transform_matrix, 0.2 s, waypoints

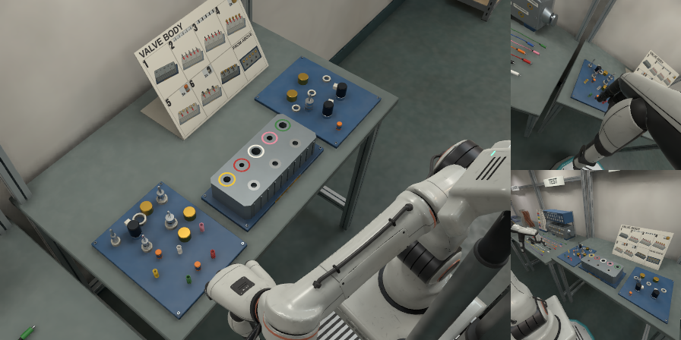R 205 473 189, 0 0 -100, 100 0 0, 91, tips 22 -12 176, 22 139 179, 9 62 106, -14 57 94, -30 55 85. Base. Camera -111 679 1224, 45 -38 -81, -64 -77 0
matrix: 0.000 1.000 -0.001 0.205 1.000 0.000 -0.003 0.473 -0.003 -0.001 -1.000 0.189; gripper: 0.091; thumb: 0.022 -0.012 0.176; index: 0.022 0.139 0.179; middle: 0.009 0.062 0.106; ring: -0.014 0.057 0.094; little: -0.030 0.055 0.085
base: 0.000 0.000 0.000

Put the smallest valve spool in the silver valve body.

matrix: 0.000 1.000 0.000 0.295 1.000 0.000 -0.001 0.487 -0.001 0.000 -1.000 0.173; gripper: 0.063; thumb: 0.022 0.009 0.177; index: 0.022 0.121 0.178; ring: -0.015 0.057 0.094
